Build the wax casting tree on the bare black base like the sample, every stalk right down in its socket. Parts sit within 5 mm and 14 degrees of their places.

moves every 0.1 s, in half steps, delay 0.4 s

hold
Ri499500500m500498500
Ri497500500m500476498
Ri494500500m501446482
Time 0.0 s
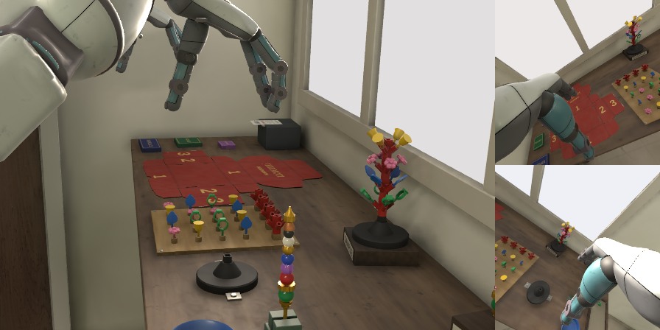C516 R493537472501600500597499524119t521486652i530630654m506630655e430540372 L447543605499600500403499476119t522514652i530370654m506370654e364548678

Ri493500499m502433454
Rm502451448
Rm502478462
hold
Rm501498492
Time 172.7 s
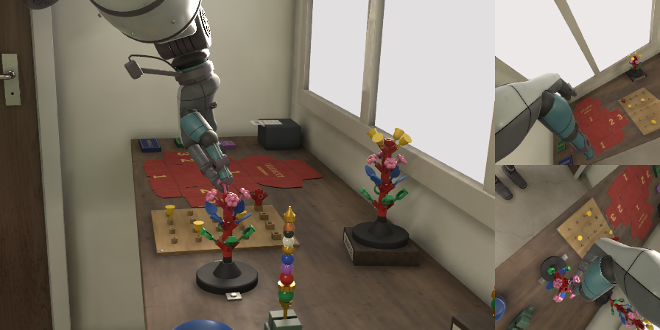C516 R493575496549572451486562577005t522541653i524577654m509556579e443468407 L447482605499600500403499476119t522514652i530370654m506370654e362497668

R500510494
hold
hold
hold
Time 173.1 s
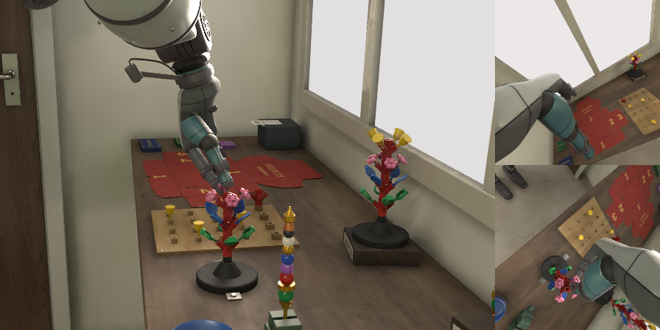C516 R493576495549572451487562577005t522541653i524577654m509556579e443473405 L447481605500600500403500476119t522514652i530370654m506370654e362497668

hold
hold
hold
hold
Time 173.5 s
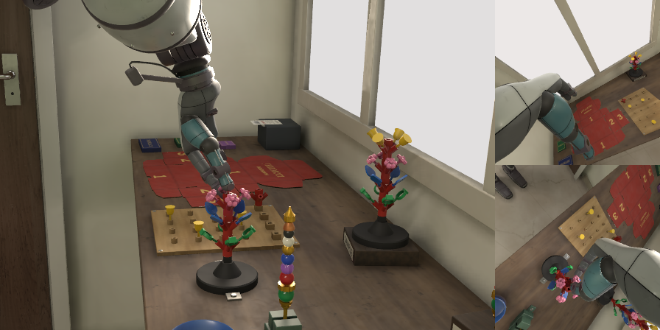C516 R493577495549572451487562577005t522541653i524577654m509556579e443473405 L447482605500600500403499476119t522514652i530370654m506370654e362497668

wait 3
Rt501507498i500493498
Rt500502500i500498500
Rt500499500i500501500
hold
Rt500499500i500501500
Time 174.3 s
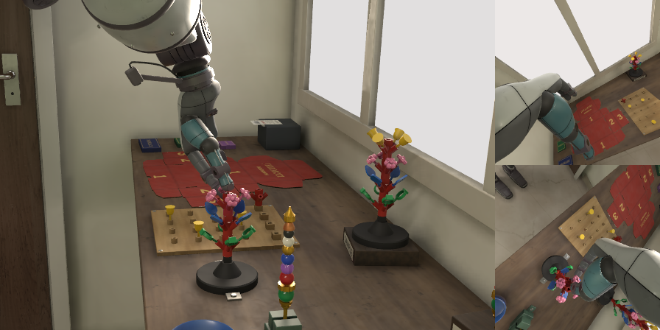C516 R493577495549572451487562577005t522541653i524577654m509556579e443473405 L447482605499600500403499476119t522514652i530370654m506370654e362497668

Ri500501500
Rt501497500i500503500
Rt501496500i500504500
Rt500496500m500500501
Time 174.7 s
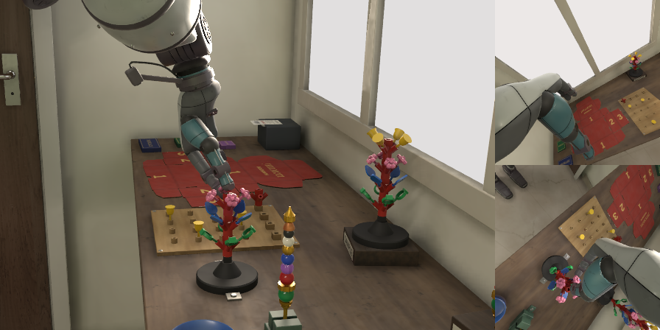C516 R493577495549572451486562577007t522539653i524578654m509556579e443473405 L447482605499600500403499476119t522514652i530370654m506370654e362497668

Rt499496500i499502500m500499507
R498498502t499497500m500498509
R497492508i499501500m500498509
R497486516m500500506
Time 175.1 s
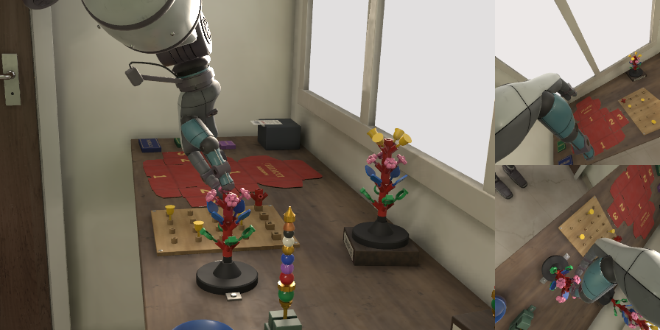C516 R493577495549572451486562577013t522536653i524582654m509556579e443473405 L447482605499600500403499476119t522514652i530370654m506370654e362497668

R498480532506496500500t500499500m500501504
R501482546510490503500m500500503
R507492563516484505500m500501502e509504517
R515506573521480508500e512514523
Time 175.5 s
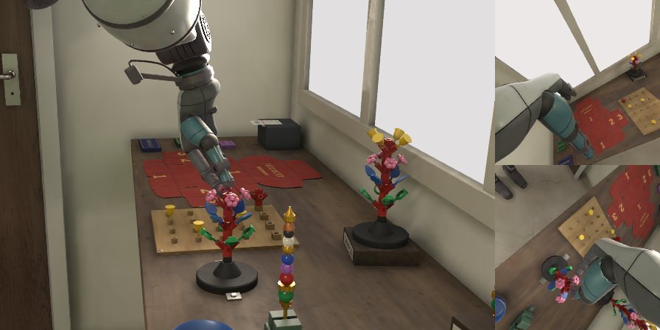C516 R493575496550572451487562577015t521533653i523583654m509553589e443473406 L447482605499600500403499476119t522514652i530370654m506370654e362497668

R520512580525476510500m500501501e512526523
R520516580525476512500e512534525
R522518582525476512500e514538531
R522520580523476512500
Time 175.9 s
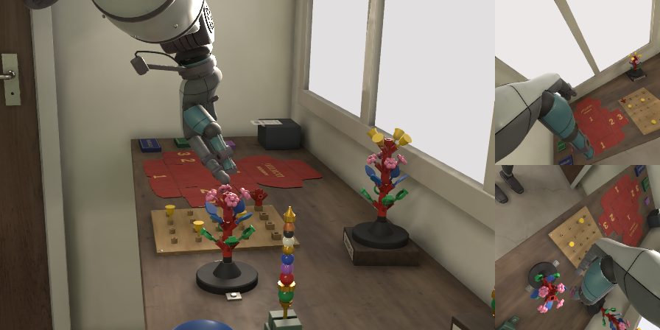C516 R494574509551578464476553581016t521533653i523584654m509554592e445474410 L447482605499600500403499476119t522514652i530370654m506370654e362497668

R522522580523474514500
R524522580523474514500
R524524580523476516500
R524524580521476516500
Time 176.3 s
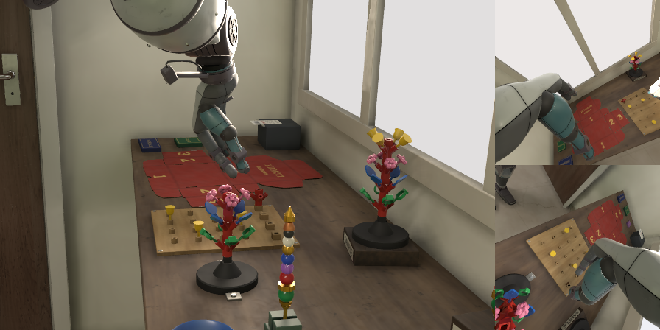C516 R498578527548586486458537583016t521533653i523584654m509555593e448481416 L447482605499600500403499476119t522514652i530370654m506370654e362497668

R524526578521476518500
R524530578521476518500
R524534578519476517500
R524536576517478517500
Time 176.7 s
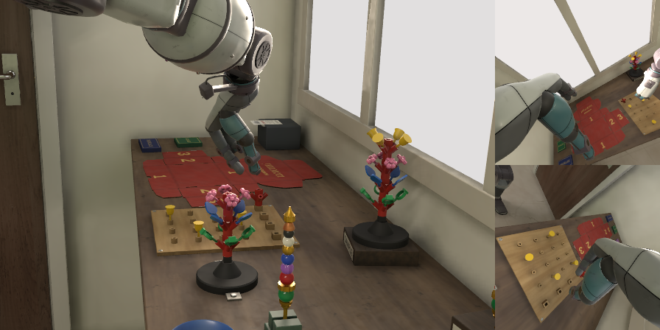C516 R503583544538592507440518578016t521533653i523584654m509555593e451495427 L447482605499600500403499476119t522514652i530370654m506370654e362497668

R521540564515480515500
R517546547511484513500
R508546525506490506500
R503540508
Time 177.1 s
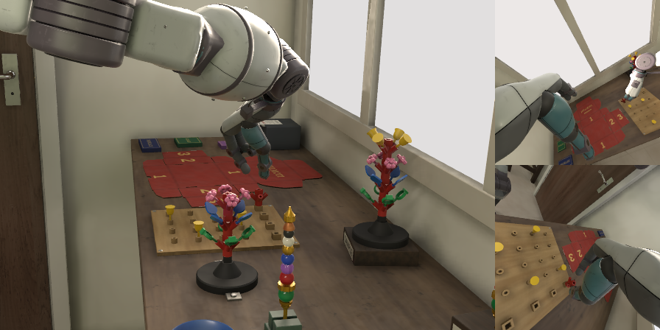C516 R507589561522594525426499568016t521533653i523584654m509555593e452511447 L447482605499600500403499476119t522514652i530370654m506370654e362497668

R500532498
R500522498
R500512498
hold
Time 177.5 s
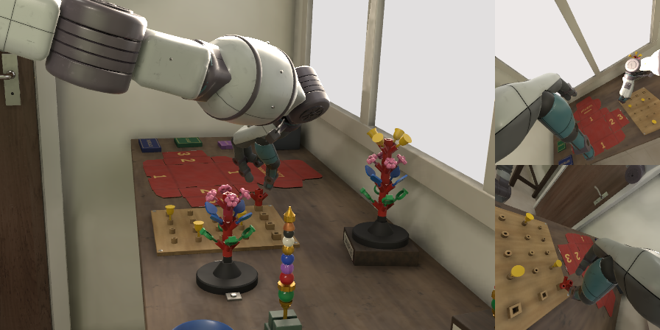C516 R509599568513594532421490561016t521533653i523584654m509555593e450519463 L447482605499600500403499476119t522514652i530370654m506370654e362497668

hold
hold
R502498498t500501500i500499500
R504498498502502500500t500504500i500496500
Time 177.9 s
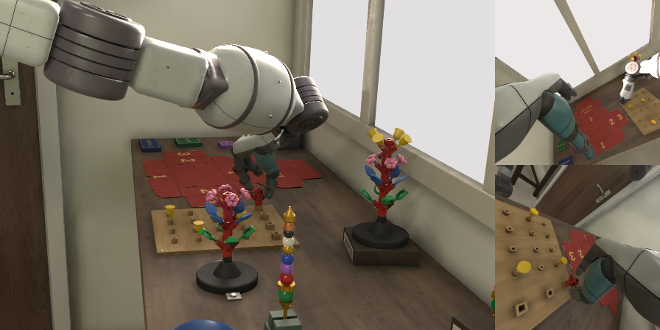C516 R508602568514594532421491561016t521533653i523584654m509555593e449521463 L447482605499600500403499476119t522514652i530370654m506370654e362497668

hold
Rt500504500i500496500
Rt500504500i501496500
hold
Rt500503500i501496500
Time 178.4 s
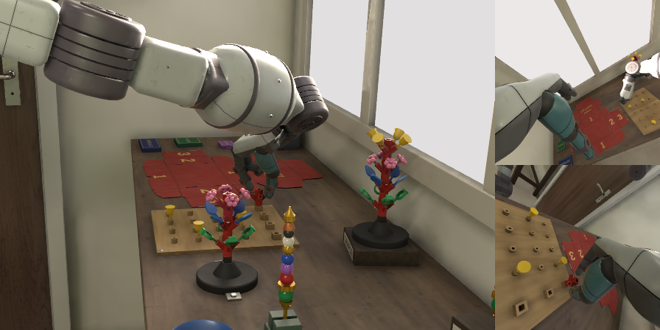C516 R509601568514594532422491562013t521535653i523582655m509555593e449521463 L447482605500600500403499476119t522514652i530370654m506370654e362497668

Rt500503500i500496500
Rt500503500
Rt500504500i500496500
Ri500496500
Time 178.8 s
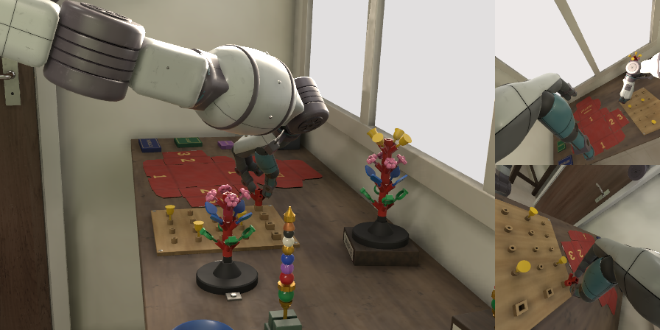C516 R509601568514594532422491562007t522539653i524577655m509555593e449521463 L447482605499600500403499476119t522514652i530370654m506370654e362497668

R500498500t500504500i500501500
R500490500t500502499i500498499
R500480498500498500500t500506498i501494498m500500498
R499464492500494500500t501509497i502488497m500499496
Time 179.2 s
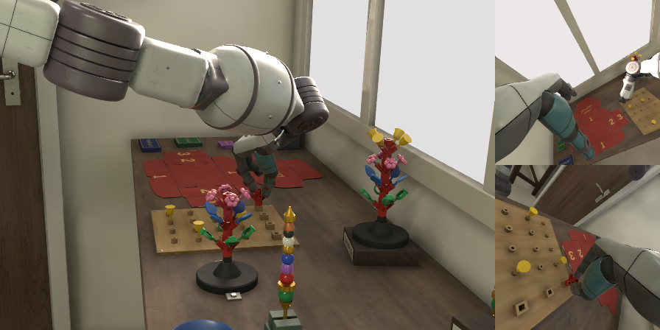C516 R509601568514594532422491562002t522542653i524573655m509555593e449521463 L447482605499600500403499476119t522514652i530370654m506370654e362497668

R496454480500490500500t501510497i502488497
R493448457500484500500t501510497m500500496
R491450431500478500500t501511497m500500496
R488454415500474502500m500500496
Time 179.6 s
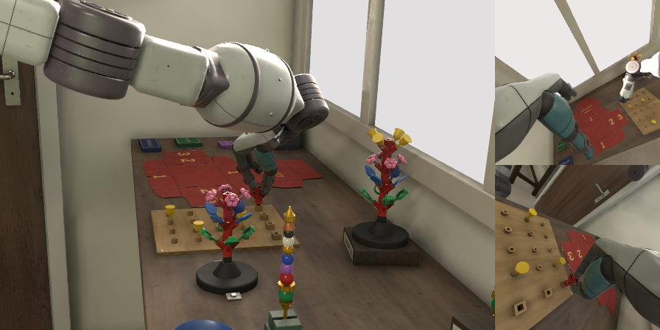C516 R509598568514594532421491561000t522543653i524573655m509555592e450519461 L447482605499600500403499476119t522514652i530370654m506370654e362497668

R487454407500474502500m500500496
R487454405500472502500
R485456403500472502500m500500496
R485458403498472502500
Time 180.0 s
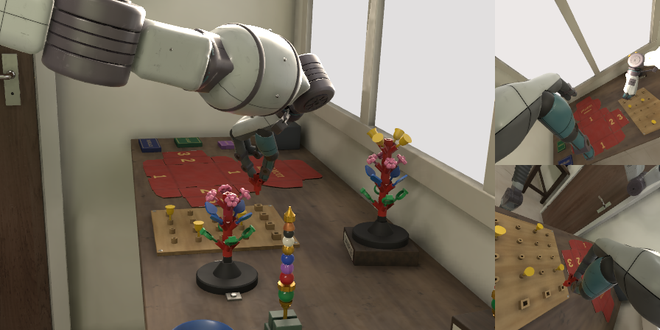C516 R507588557511594534414491551000t522543653i524572655m509554586e451513450 L447482605500600500403499476119t522514652i530370654m506370654e362497668

R485458403498472502500m500500496e498466446
R485458403498470502500
R485460403500470502500m500501498
R485462403500472502500
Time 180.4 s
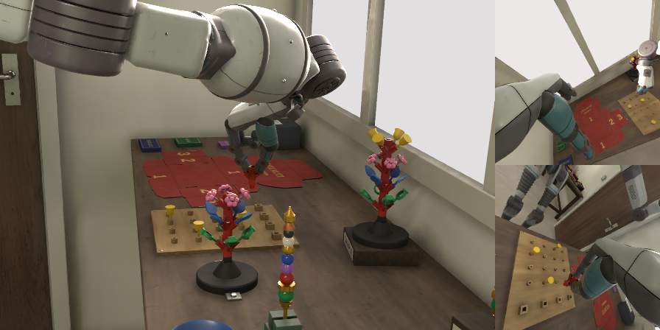C516 R504579537504593535406491534000t522544653i524572655m509554582e451508436 L447482605500600500403499476119t522514652i530370654m506370654e362497668

R485462403498472502500
R487462405498472502500
R487466411498474502500
R488472421498478502500
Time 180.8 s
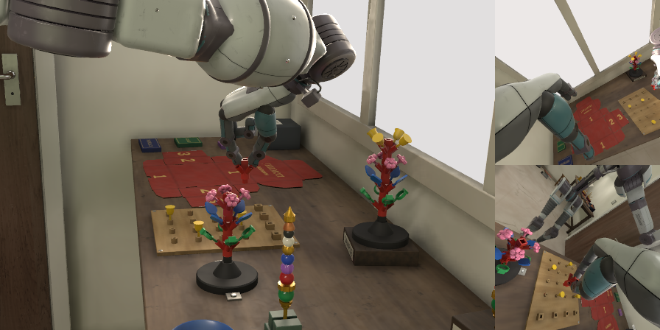C516 R500570517497594535401491514000t522544653i524572655m509555579e449502424 L447482605500600500403499476119t522514652i530370654m506370654e362497668

R489476431498480502500
R492484445500484502500
R493492459500488502500
R496504476498492500500
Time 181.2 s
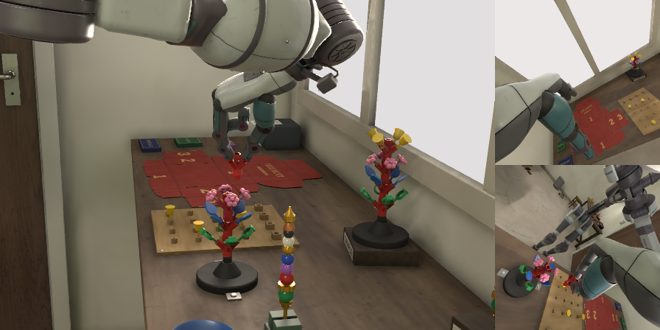C516 R497563498490594533400491496000t522544653i524572655m509555579e446498414 L447482605499600500403499476119t522514652i530370654m506370654e362497668

R499510490
R500510498
hold
hold
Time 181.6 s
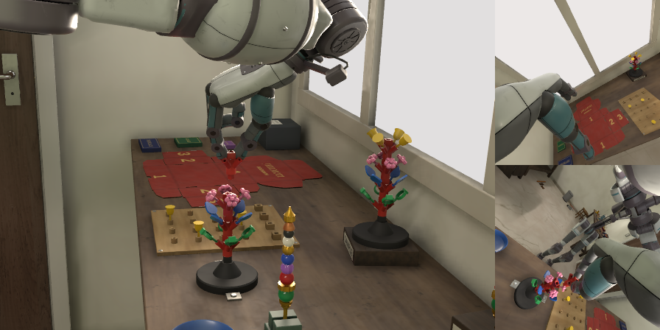C516 R495560487487594532401491486000t522544653i524572655m509555579e444496410 L447482605499600500403499476119t522514652i530370654m506370654e362497668

hold
R500502500
R500506502
R500510502498500502500
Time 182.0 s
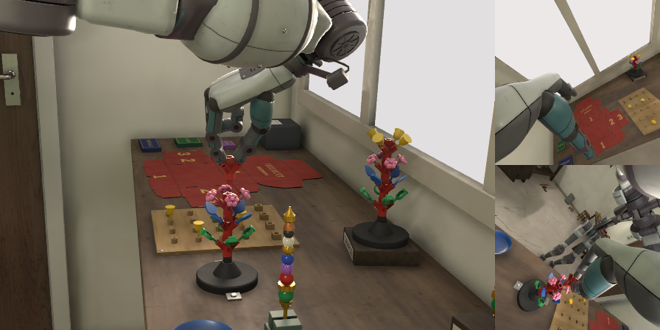C516 R495561486487594531402491485000t522544653i524572655m509555579e445497410 L447482605499600500403499476119t522514652i530370654m506370654e362497668

R500512504e504498506
R500510504
R500510500
R500508498
R498508498
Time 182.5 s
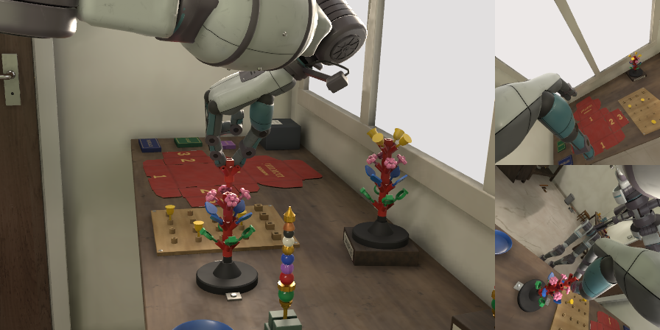C516 R495563487486594530402490485000t522544653i524572655m509555579e445497411 L447482605499600500403499476119t522514652i530370654m506370654e362497668

R500506500
R500506500
R500508500
R500508500
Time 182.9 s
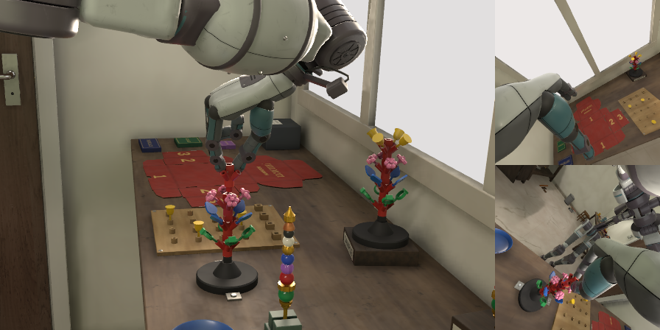C516 R495565487486594530402490485000t522544653i524572655m509555579e445497411 L447482605500600500403499476119t522514652i530370654m506370654e362497668

R500508500
R500510500
R500510500
Rt502511497m500501500
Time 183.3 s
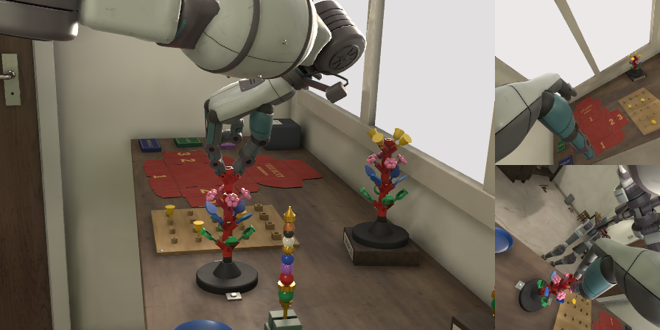C516 R495567487486594530402490485000t522544653i524572655m509555579e445498411 L447482605499600500403499476119t522514652i530370654m506370654e362497668

hold
hold
hold
hold
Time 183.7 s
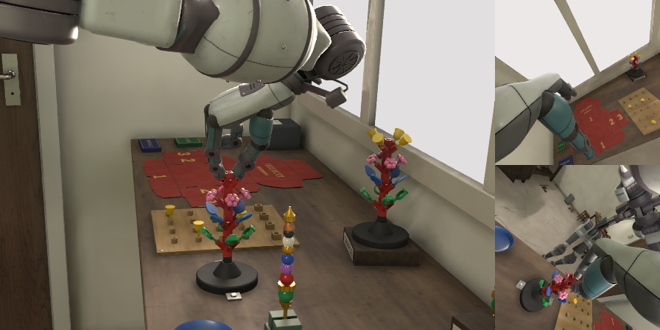C516 R495568487486594530402490485000t522544653i524572655m509555579e445499412 L447482605500600500403499476119t522514652i530370654m506370654e362497668

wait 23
Rt503510497
hold
hold
Rt501506499i501494498
Rt500501500i500499500
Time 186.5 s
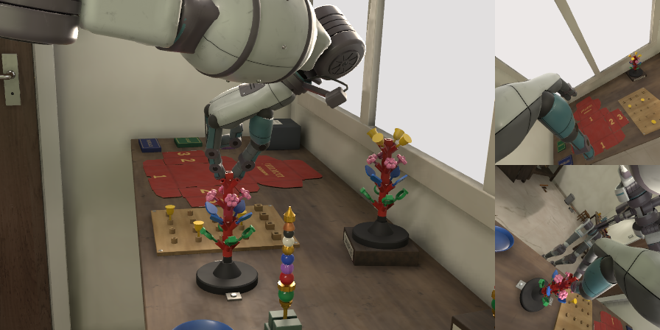C516 R495568487486594530402490485000t522544653i524572655m509556579e445499412 L447482605500600500403499476119t522514652i530370654m506370654e362497668

Rt500499500i500501500
hold
Rt500499500i500501500
Rt500499500i500501500
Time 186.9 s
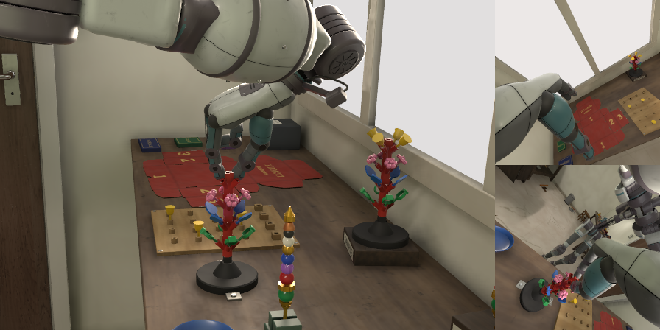C516 R495568487486594530402490485000t522543653i524572655m509556579e445499412 L447482605500600500403499476119t522514652i530370654m506370654e362497668

Rt500495500i499505500
Rt500490500i499509499m500498504
Rt500487500i499509500m500499504
Rt500489500m500499509
Rt500493500m500500508
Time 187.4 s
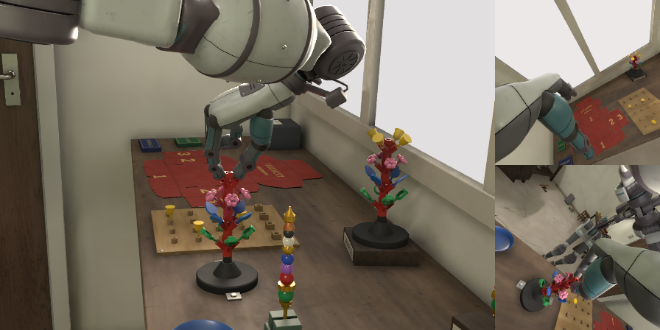C516 R495568487486594530402490485004t522541653i524575655m509556579e445499411 L447482605499600500403499476119t522514652i530370654m506370654e362497668

Rt500501500m500501505
R500496500t500503500m500500503
R500486500t500504500m500500503
R498478506500498500500t500503500
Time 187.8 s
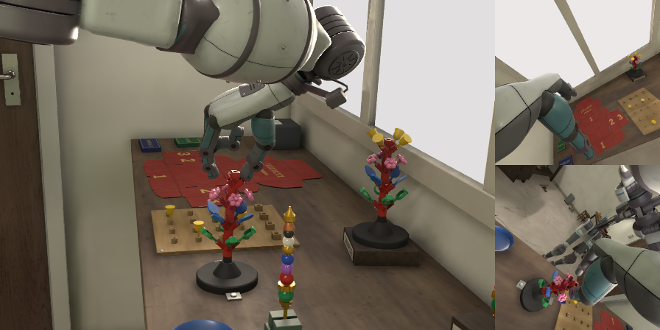C516 R495568487486594530402490485020t521528653i523584655m509554587e445499411 L447482605500600500403499476119t522514652i530370654m506370654e362497668

R493480519500494500500m500500503
R485496537500488500500
R478524557500480500500
R473548570500474500500e518516559
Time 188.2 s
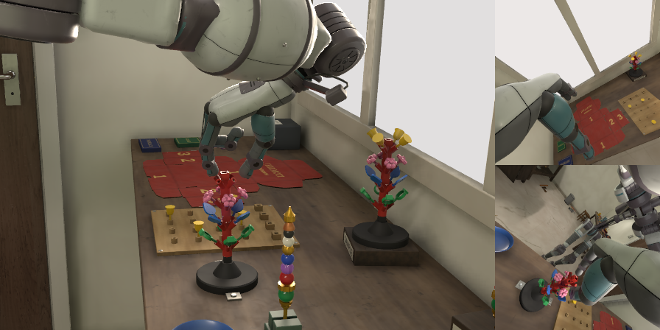C516 R495566487486594530402490484017t522532653i523584655m509555591e445498411 L447482605499600500403499476119t522514652i530370654m506370654e362497668

R470560578500472500500e523504572
R470560578502472500500e522502576
R468566576502472500500
R471568572502472498500
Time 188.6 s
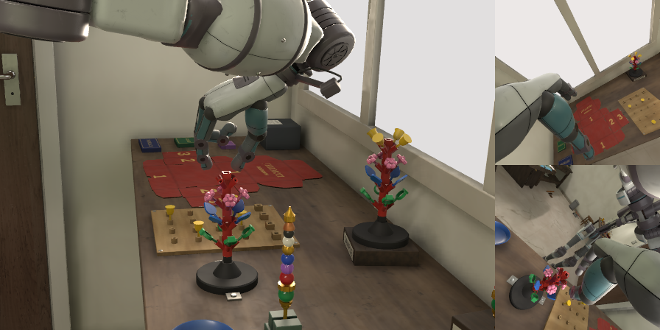C516 R491570497482594528405490472016t522533653i523584655m509554593e448500419 L447482605499600500403499476119t522514652i530370654m506370654e362497668

R475568566500472498500
R478566556500474498500
R483564545500478498500
R488558527500484498500
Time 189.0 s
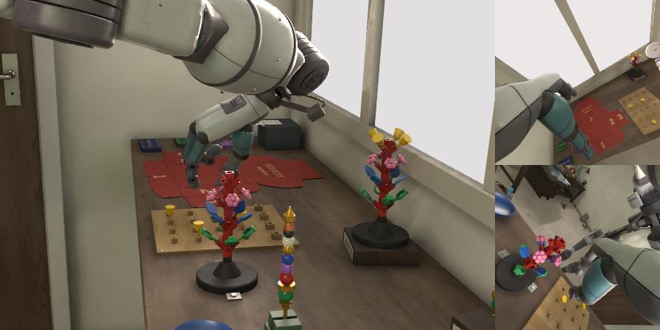C516 R484583513476594525413491452016t522533653i523584655m509554593e452503436 L447482605499600500403499476119t522514652i530370654m506370654e362497668

R495552512
R500540502
R500528498502500500500
R500518498
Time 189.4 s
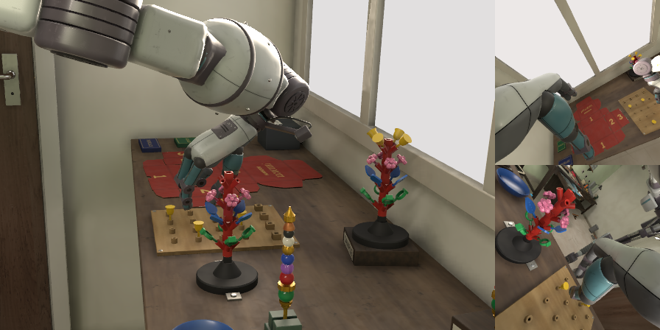C516 R480596523473594521421491439016t522533653i523584655m509554593e452510449 L447482605499600500403499476119t522514652i530370654m506370654e362497668

hold
hold
hold
R500500500
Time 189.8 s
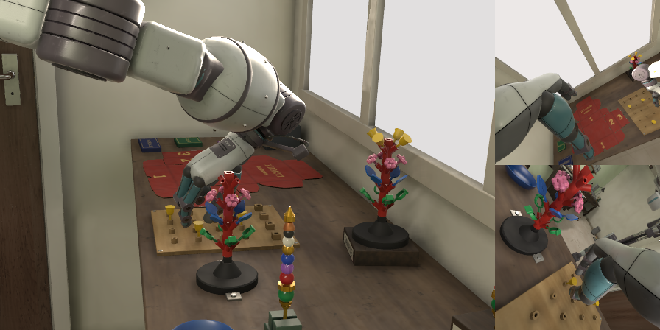C516 R480603523472594521422491438016t522533653i523584655m509554593e451513451 L447482605499600500403499476119t522514652i530370654m506370654e362497668

Rt500502500i500495500
Rt499504500i500494500
Rt500504500i501493500
Rt500504500i501493500
Rt500504500i501494500
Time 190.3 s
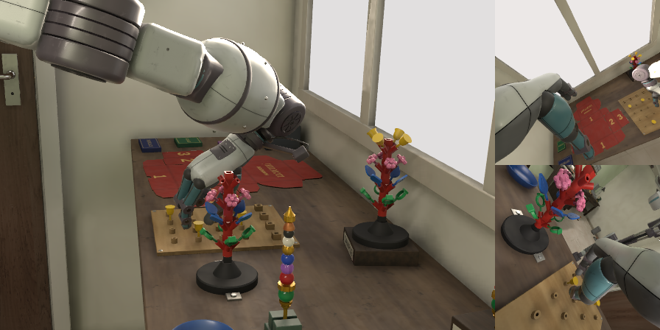C516 R480603523473594521422491438016t522533653i523584655m509554593e451513451 L447482605499600500403499476119t522514652i530370654m506370654e362497668

Ri501494500
Rt500502500i500496499
Rt501506498i501492497m500500497
Rt501511497i502489496m500499496
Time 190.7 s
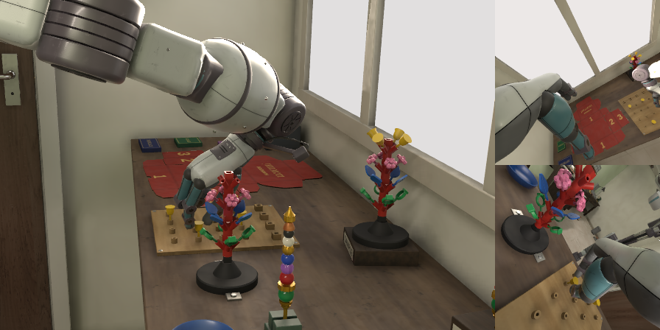C516 R480603523473594521422491438008t522537653i524576655m509555593e451513451 L447482605499600500403499476119t522514652i530370654m506370654e362497668

Rt501512496i502489496
R500496500t501513497i502489497m500500496
R500484500m500500496
R500468500502498498500m500500496
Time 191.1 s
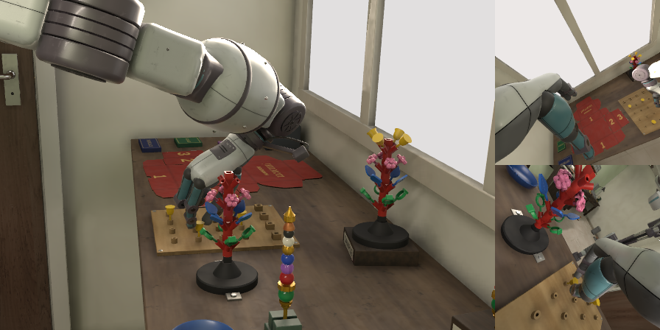C516 R480603523473594521422491438006t521537653i524573655m509555591e451513451 L447482605499600500403499476119t522514652i530370654m506370654e362497668

R498450500505496492500m500500496
R497434492509494489500
R500420474515492485500m500500496e502442420
R504414452519490481500e494438397
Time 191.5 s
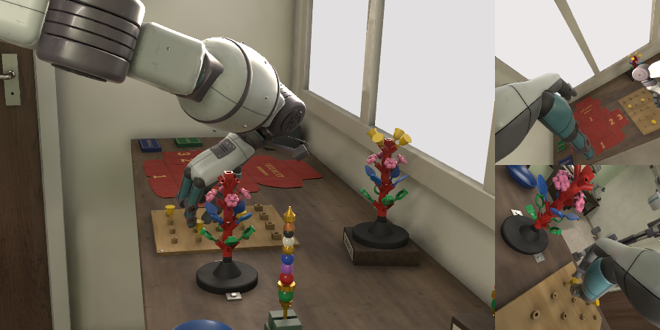C516 R480601523473594521422491438005t521539653i525573655m509554586e452512449 L447482605499600500403499476119t522514652i530370654m506370654e362497668

R505416432521490482500t502512497i501488496m500501497e483442382
R508424418521488482500
R509434412521488482500
R511438411523488482500m500501499
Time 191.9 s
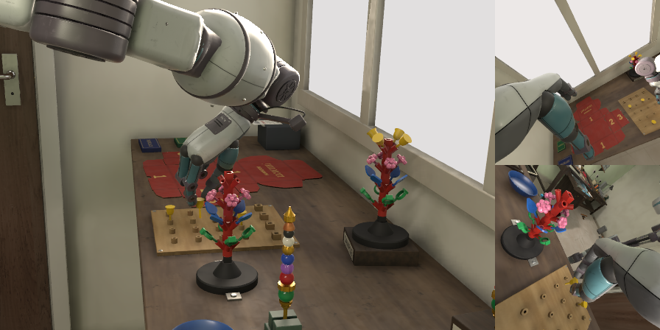C516 R481587520481594528425504434005t521539653i525573655m509554582e452501434 L447482605499600500403499476119t522514652i530370654m506370654e362497668

R513440409523488482500
R513442405523488482500
R511446405521490484500
R511454411521490486500e435480405
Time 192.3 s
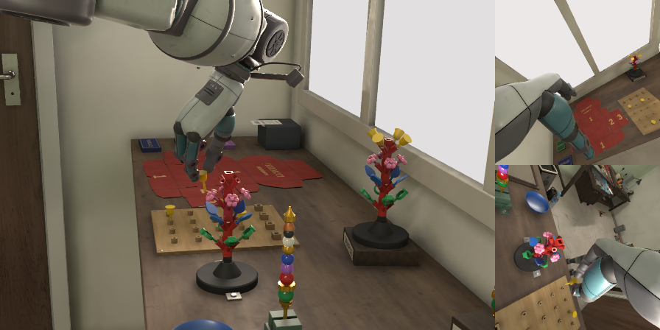C516 R483571504492591541433525430005t521539653i524573655m509555580e444492408 L447482605500600500403499476119t522514652i530370654m506370654e362497668

R512464419519490487500e438484417
R511484439517492489500e447494436
R507516466513494491500
R507530490511496493500
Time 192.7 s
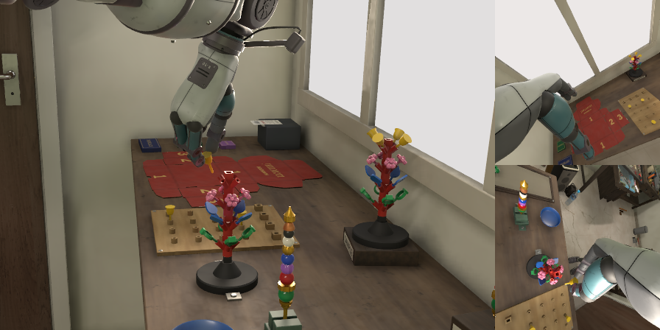C516 R485559485499583555443545431006t521538653i524573655m509556579e431488385 L447482605500600500403499476119t522514652i530370654m506370654e362497668

R506530504
R505518508502500498500
hold
hold
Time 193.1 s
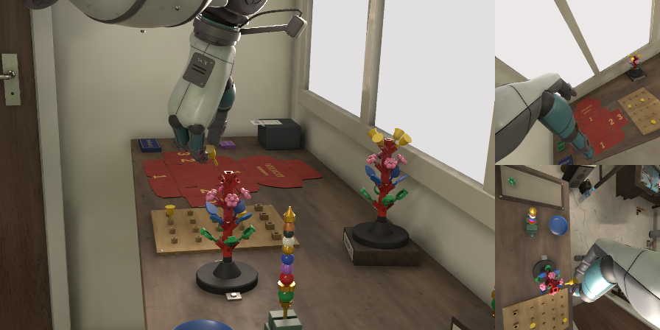C516 R487557474502576564451557434006t521538653i524573655m509556579e423488376 L447481605500600500403500476119t522514652i530370654m506370654e362497668

hold
hold
R502502500500498500500
R504504502500498502500
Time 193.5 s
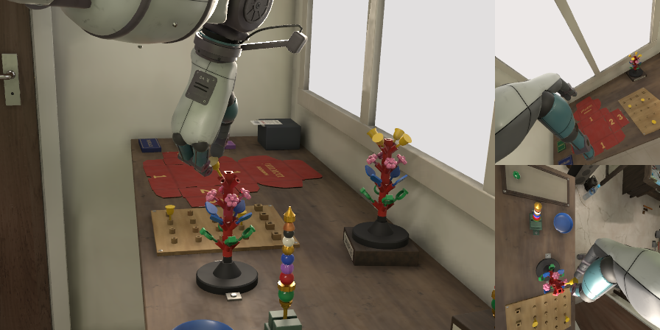C516 R488561476503575566452559435006t521538653i524573655m509556579e423489377 L447482605499600500403499476119t522514652i530370654m506370654e362497668

R506506502500498504500
R506508504
R504508504
R502506504
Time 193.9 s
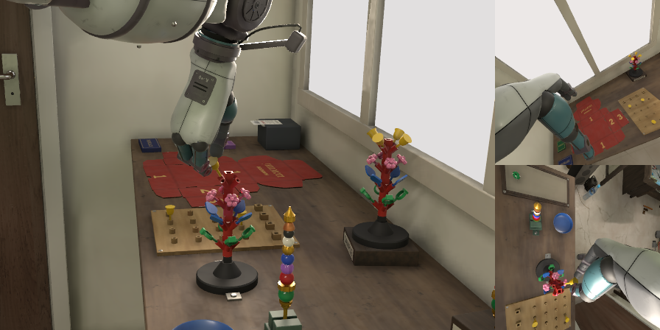C516 R488561475502575566453559434006t521539653i524573655m509556579e424489377 L447482605500600500403499476119t522514652i530370654m506370654e362497668

R502504504
R502504504
R502506504
R502508502
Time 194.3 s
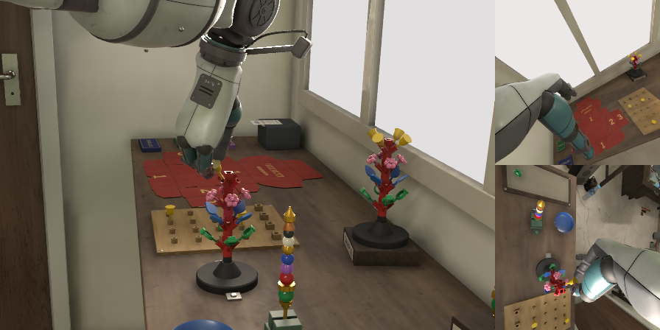C516 R489562476500575566452558434006t521538653i524573655m509556579e425490378 L447482605499600500403499476119t522514652i530370654m506370654e362497668

R504508502
R504508504
R502506504
R500504502
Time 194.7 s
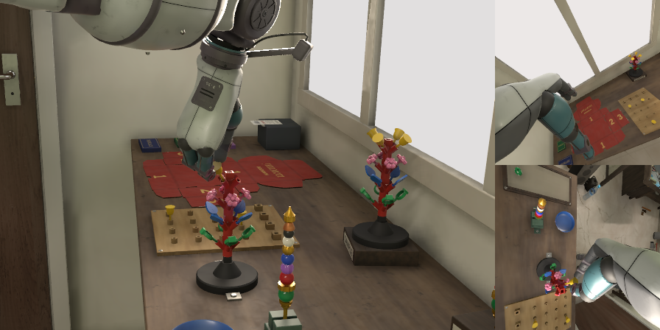C516 R490563477500575566452558434006t521538653i524573655m509556579e426491379 L447482605499600500403499476119t522514652i530370654m506370654e362497668

hold
hold
hold
hold
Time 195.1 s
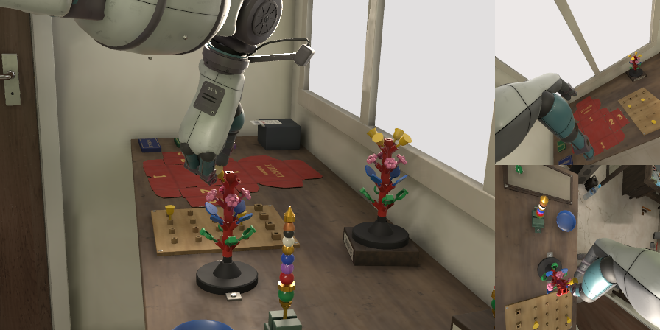C516 R490565478500575566452558434006t521539653i524573655m509556579e426491380 L447482605499600500403499476119t522514652i530370654m506370654e362497668

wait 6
Rt502510497i501491497
Rt501504499i501497499
Rt500499500i500501500
hold
Rt500499500
Rt500499500i500501500
